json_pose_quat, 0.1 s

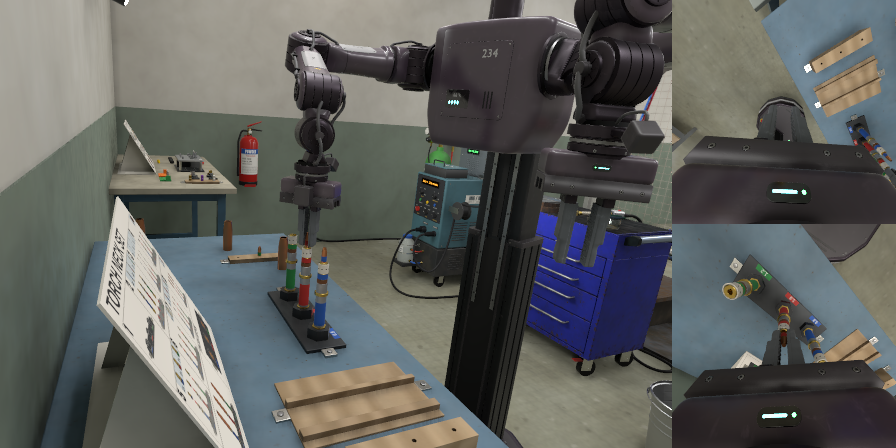R 496 -80 174, 0 0 -100, -52 85 0, 9. L 449 401 286, 0 0 -100, 63 -78 0, 20. Base. Camera 1002 612 434, -62 -74 -25, -78 62 8
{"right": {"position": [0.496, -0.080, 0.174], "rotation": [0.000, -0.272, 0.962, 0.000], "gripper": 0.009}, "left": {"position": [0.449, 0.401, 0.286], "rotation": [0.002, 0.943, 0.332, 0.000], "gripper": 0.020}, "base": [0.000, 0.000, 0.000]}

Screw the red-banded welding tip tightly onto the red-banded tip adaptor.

{"right": {"position": [0.495, -0.080, 0.174], "rotation": [0.000, -0.034, 0.999, 0.000], "gripper": 0.000}, "left": {"position": [0.449, 0.400, 0.286]}}
